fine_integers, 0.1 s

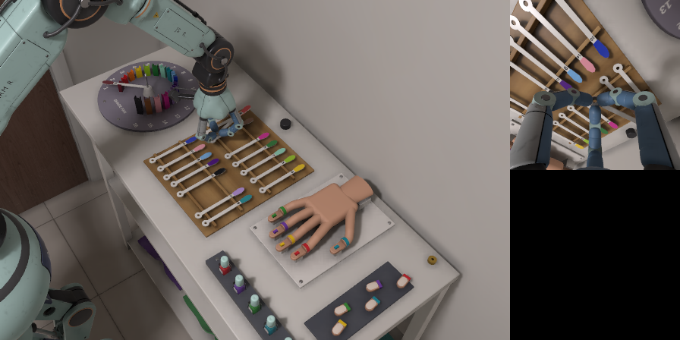R 527 33 858, 1 0 -100, 95 32 1, 10, tips 0 -13 133, 11 6 133, -11 7 133. Base. Camera 78 -766 1829, 37 52 -77, 82 -57 0
52702,3296,85812,18317,25464,75,973,0,-1292,13257,1078,618,13324,-1145,669,13306,0,0,0

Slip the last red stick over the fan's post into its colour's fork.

51967,7530,88812,13621,28266,87,0,0,-969,13026,670,412,13025,-655,455,13006,-9,-17,0
